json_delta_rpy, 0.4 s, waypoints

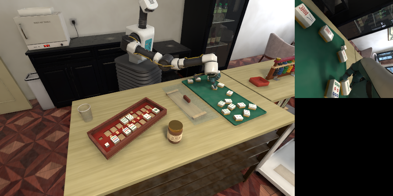R 690 52 45, 37 29 -88, -48 87 9, 31, tips 15 15 124, 15 79 126, 6 44 74, -10 40 66, -21 40 59. Base. Camera 918 -954 611, -53 60 -60, 76 64 -3

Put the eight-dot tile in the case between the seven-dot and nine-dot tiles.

{"arm": {"position": {"x": 1.0, "y": 0.0, "z": -16.7}, "thumb": {"thumb_x": 0.1, "thumb_y": 0.1, "thumb_z": 0.0}, "index": {"index_x": 0.1, "index_y": 0.3, "index_z": -0.9}, "middle": {"middle_x": 0.3, "middle_y": -0.3, "middle_z": -0.5}, "ring": {"ring_x": -0.1, "ring_y": 0.4, "ring_z": -0.5}, "little": {"little_x": 0.3, "little_y": 0.0, "little_z": 0.1}}, "base": {"forward": -0.1, "left": -0.1, "turn_left": 0.0}}
